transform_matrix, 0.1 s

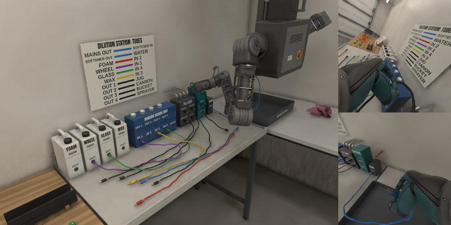R 324 -394 275, -22 41 -89, 97 10 -20, 1, tips 20 36 106, 19 59 108, 6 46 63, -10 44 56. L 413 238 316, 89 2 -45, 1 -100 -1, 0, tips 19 -38 106, 19 -50 107, 7 -44 63, -10 -43 56. Base. Camera -599 1339 789, 68 -62 -39, -68 -73 -3
right matrix: -0.010 0.975 -0.224 0.324 0.907 0.102 0.408 -0.394 0.420 -0.199 -0.885 0.275; gripper: 0.001; thumb: 0.020 0.036 0.106; index: 0.019 0.059 0.108; middle: 0.006 0.046 0.063; ring: -0.010 0.044 0.056
left matrix: 0.455 0.013 0.891 0.413 -0.003 -1.000 0.016 0.238 0.891 -0.010 -0.455 0.316; gripper: 0.000; thumb: 0.019 -0.038 0.106; index: 0.019 -0.050 0.107; middle: 0.007 -0.044 0.063; ring: -0.010 -0.043 0.056
base: 0.000 0.000 0.000

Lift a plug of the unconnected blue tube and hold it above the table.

right matrix: -0.010 0.975 -0.224 0.324 0.908 0.102 0.407 -0.394 0.420 -0.199 -0.886 0.275; gripper: 0.000; thumb: 0.021 0.045 0.102; index: 0.020 0.049 0.102; ring: -0.011 0.043 0.055
left matrix: 0.525 0.021 0.851 0.406 0.001 -1.000 0.024 0.272 0.851 -0.012 -0.525 0.286; thumb: 0.021 -0.059 0.092; index: 0.024 -0.032 0.092; ring: -0.010 -0.042 0.056
